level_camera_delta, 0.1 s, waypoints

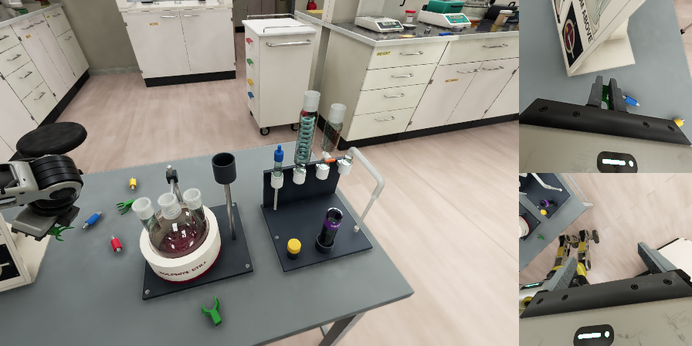R 436 -41 99, 0 100 0, 99 0 -14, 110. L -472 428 295, -62 78 6, 8 -1 100, 12. Base. Head 8 42. Camera 516, 0 67 74, 100 0 0

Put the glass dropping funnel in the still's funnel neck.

R500500501 L508508397500492500488 B500501500 E495498
